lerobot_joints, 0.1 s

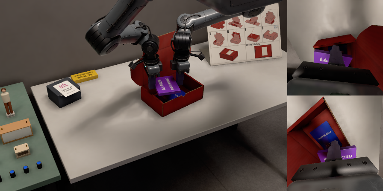R joints 28 11 -77 80 -66 -57 64, 273 15 120, 0 2 -100, -96 27 1, 0. L joints 27 32 -70 91 -64 -48 20, 309 137 122, -1 -3 -100, 96 -27 0, 0. Torso joints 687. Base. Camera -845 825 1045, 71 -39 -59, -49 -87 -1
{"right_j1.pos": 28.3, "right_j2.pos": 11.1, "right_j3.pos": -77.2, "right_j4.pos": 80.3, "right_j5.pos": -66.1, "right_j6.pos": -56.5, "right_j7.pos": 63.9, "right_grip.pos": 0, "left_j1.pos": 26.6, "left_j2.pos": 32.3, "left_j3.pos": -69.7, "left_j4.pos": 91.0, "left_j5.pos": -63.7, "left_j6.pos": -48.0, "left_j7.pos": 20.5, "left_grip.pos": 0, "t1.pos": 686.9, "forward.pos": 0.0, "left.pos": 0.0, "turn_left.pos": 0.0}

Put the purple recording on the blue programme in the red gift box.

{"right_j1.pos": 30.3, "right_j2.pos": 13.2, "right_j3.pos": -78.0, "right_j4.pos": 81.5, "right_j5.pos": -65.5, "right_j6.pos": -53.4, "right_j7.pos": 58.5, "right_grip.pos": 0, "left_j1.pos": 25.6, "left_j2.pos": 30.3, "left_j3.pos": -68.6, "left_j4.pos": 90.5, "left_j5.pos": -63.7, "left_j6.pos": -48.8, "left_j7.pos": 24.9, "left_grip.pos": 0, "t1.pos": 686.9, "forward.pos": 0.0, "left.pos": 0.0, "turn_left.pos": 0.0}
